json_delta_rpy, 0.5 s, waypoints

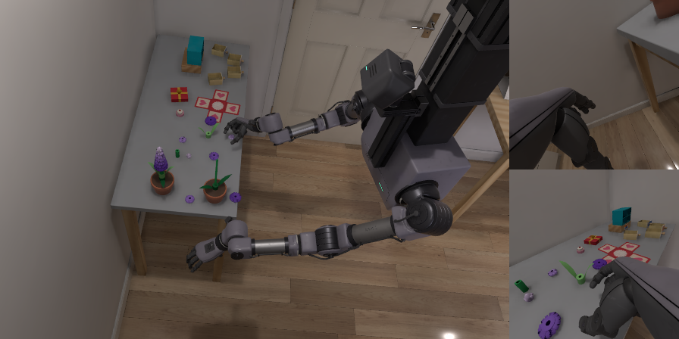R 438 -508 820, 63 20 -75, 20 -98 -9, 32, tips 15 14 124, 23 79 125, 5 44 74, -11 40 66, -27 38 59. L 622 -3 734, 0 0 -100, -100 0 0, 96, tips 15 12 123, 26 -105 124, 5 -106 125, -16 -106 122, -40 -102 103. Base. Camera 766 695 2296, -22 -55 -80, -97 21 11

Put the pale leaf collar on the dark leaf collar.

{"right": {"position": {"x": 31.1, "y": -70.1, "z": -19.2}, "rotation": {"roll": 2.4, "pitch": -6.8, "yaw": -11.9}, "thumb": {"thumb_x": 0.1, "thumb_y": 0.5, "thumb_z": -0.5}, "index": {"index_x": 0.0, "index_y": 0.2, "index_z": 0.0}, "middle": {"middle_x": 0.0, "middle_y": 0.0, "middle_z": 0.1}, "ring": {"ring_x": -0.3, "ring_y": 0.3, "ring_z": -1.2}, "little": {"little_x": -0.5, "little_y": -0.2, "little_z": -0.7}}, "left": {"position": {"x": 0.2, "y": 0.8, "z": 0.0}, "rotation": {"roll": 0.1, "pitch": 0.0, "yaw": 0.0}}, "base": {"forward": 0.4, "left": -0.1, "turn_left": 0.0}}
